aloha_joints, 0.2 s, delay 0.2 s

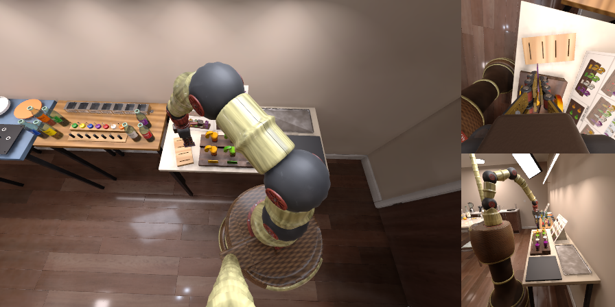R joints -20 13 53 76 1 35 -61, 565 198 180, 2 2 -100, 98 -18 2, 2. Torso joints 423. Camera 36 172 1033, 40 -17 -90, -37 -93 0
[-0.346, 0.232, 0.924, 1.334, 0.022, 0.619, -1.062, 0.01, 0.423]

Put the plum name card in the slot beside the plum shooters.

[-0.192, 0.009, 0.978, 1.565, 0.034, 0.572, -1.163, 0.00, 0.423]
